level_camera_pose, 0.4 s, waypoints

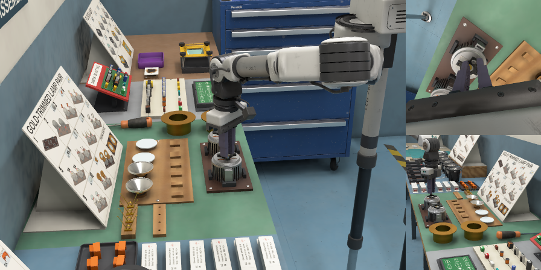R 47 646 1251, 0 100 0, -64 0 -77, 15. Base. Camera 741, -1 43 90, 100 2 0
R512661563500600500436500423015 B500500500

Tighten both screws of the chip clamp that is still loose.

R512663562500600500521500402015
